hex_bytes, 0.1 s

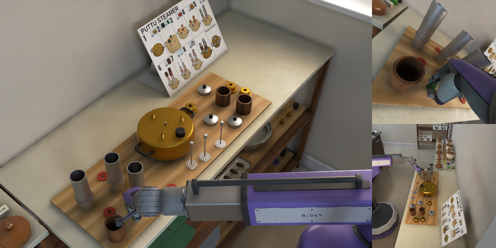R -167 1106 710, 0 100 0, -48 0 88, 13, tips 15 33 122, 23 60 122, 7 62 123, -8 29 65, -17 31 57. Base. Camera 1148, -1 71 70, 100 1 0

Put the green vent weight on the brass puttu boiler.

802800733800800800FFE800800800800800800800800800800800800800800800800800800
